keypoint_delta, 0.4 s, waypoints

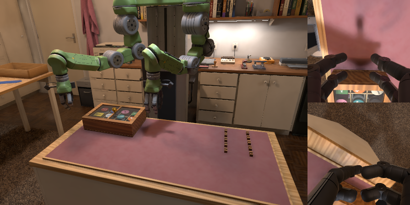R -462 451 1000, 0 100 0, -29 0 96, 0, tips 0 0 147, 18 11 108, -18 11 108, -18 -11 108. L -12 427 905, -1 100 1, -32 0 -95, 40, tips 18 28 146, 18 -28 146, -18 -28 147, -18 28 146. Base. Camera 1374, -1 40 92, 100 3 0

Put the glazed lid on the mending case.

R500500500500500500500500500t500500500i500500500m500500500r500500500 L518501494503499504500499495t500500500i500500500m500500500r500500500 B500500500
